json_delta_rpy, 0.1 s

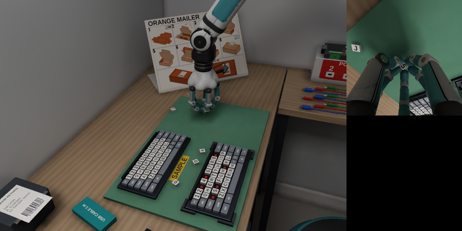R 647 74 49, 0 0 -100, -19 98 0, 16, tips 0 -17 147, 15 -5 146, 9 13 147, -9 13 146, -15 -5 146. Camera 269 909 625, 43 -71 -55, -87 -49 -4

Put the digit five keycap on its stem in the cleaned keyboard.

{"arm": {"position": {"x": -3.0, "y": 5.7, "z": 3.5}, "rotation": {"roll": 0.0, "pitch": -0.2, "yaw": -4.3}, "grip": 0.09}}
